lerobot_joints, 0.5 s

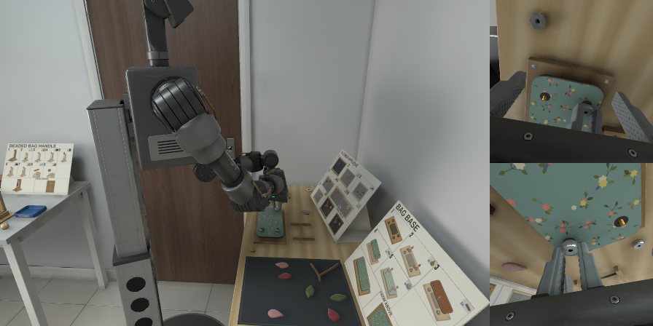R joints 29 -8 -46 61 -32 -56 27, 515 119 54, 27 35 -90, -79 61 0, 18. L joints 16 -7 1 83 -21 -101 -93, 503 170 66, -3 -6 -100, 91 -42 0, 110. Torso joints 924. Base. Camera -8 -965 714, 30 89 -34, 94 -33 -2
{"right_j1.pos": 29.0, "right_j2.pos": -8.4, "right_j3.pos": -46.3, "right_j4.pos": 61.0, "right_j5.pos": -31.6, "right_j6.pos": -55.9, "right_j7.pos": 27.4, "right_grip.pos": 16, "left_j1.pos": 16.0, "left_j2.pos": -7.1, "left_j3.pos": 1.0, "left_j4.pos": 82.6, "left_j5.pos": -20.8, "left_j6.pos": -100.7, "left_j7.pos": -93.0, "left_grip.pos": 100, "t1.pos": 923.6, "forward.pos": 0.0, "left.pos": 0.0, "turn_left.pos": 0.0}

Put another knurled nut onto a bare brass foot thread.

{"right_j1.pos": 29.3, "right_j2.pos": -8.6, "right_j3.pos": -46.8, "right_j4.pos": 59.5, "right_j5.pos": -30.7, "right_j6.pos": -54.8, "right_j7.pos": 26.9, "right_grip.pos": 0, "left_j1.pos": 16.1, "left_j2.pos": -7.1, "left_j3.pos": 1.0, "left_j4.pos": 82.3, "left_j5.pos": -20.8, "left_j6.pos": -100.6, "left_j7.pos": -93.0, "left_grip.pos": 100, "t1.pos": 923.4, "forward.pos": 0.0, "left.pos": 0.0, "turn_left.pos": 0.0}
